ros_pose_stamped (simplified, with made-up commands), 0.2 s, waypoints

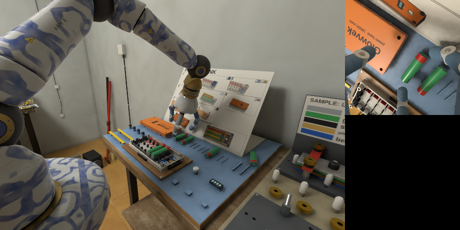R 538 170 916, -6 35 -93, 16 -92 -36, 85, tips 0 -51 147, 44 26 147, -43 25 147. Base. Camera 197 -349 1184, 48 81 -33, 86 -51 -1
pose: {position: {x: 0.5379, y: 0.1697, z: 0.9157}, orientation: {x: -0.980, y: -0.085, z: 0.015, w: 0.180}}
gripper: {position: 0.0848}
thumb: {thumb_x: 0.0000, thumb_y: -0.0507, thumb_z: 0.1465}
index: {index_x: 0.0435, index_y: 0.0256, index_z: 0.1466}
middle: {middle_x: -0.0433, middle_y: 0.0249, middle_z: 0.1467}
base: {forward: 0.0000, left: 0.0000, turn_left: 0.000}

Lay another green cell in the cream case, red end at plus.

pose: {position: {x: 0.5308, y: 0.1725, z: 0.9027}, orientation: {x: -0.978, y: -0.086, z: 0.017, w: 0.187}}
gripper: {position: 0.0853}
thumb: {thumb_x: 0.0000, thumb_y: -0.0504, thumb_z: 0.1465}
index: {index_x: 0.0438, index_y: 0.0259, index_z: 0.1466}
middle: {middle_x: -0.0429, middle_y: 0.0250, middle_z: 0.1467}
base: {forward: 0.0000, left: 0.0002, turn_left: 0.000}
